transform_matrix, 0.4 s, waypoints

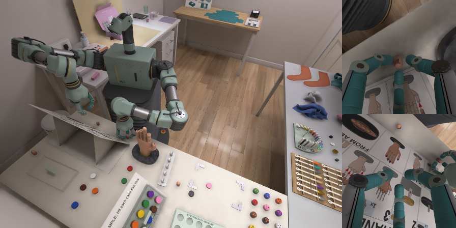R 423 -108 224, -1 0 -100, 17 99 0, 23, tips 0 -20 146, 17 10 146, -17 10 146. L 401 75 32, 0 1 -100, 23 97 1, 27, tips 0 22 147, 19 -11 147, -19 -11 147. Base. Camera 930 377 844, -68 -8 -73, -17 98 6
right matrix: -0.986 0.168 -0.006 0.423 0.168 0.986 0.001 -0.108 0.006 0.000 -1.000 0.224; gripper: 0.023; thumb: 0.000 -0.020 0.146; index: 0.017 0.010 0.146; middle: -0.017 0.010 0.146
left matrix: -0.972 0.235 -0.002 0.401 0.235 0.972 0.006 0.075 0.003 0.005 -1.000 0.032; gripper: 0.027; thumb: 0.000 0.022 0.147; index: 0.019 -0.011 0.147; middle: -0.019 -0.011 0.147
base: 0.000 0.000 0.000

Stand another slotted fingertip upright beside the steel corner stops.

right matrix: -0.986 0.168 -0.006 0.423 0.168 0.986 0.000 -0.108 0.006 -0.001 -1.000 0.224
left matrix: -0.972 0.234 -0.001 0.400 0.234 0.972 0.005 0.075 0.002 0.005 -1.000 0.020; gripper: 0.028
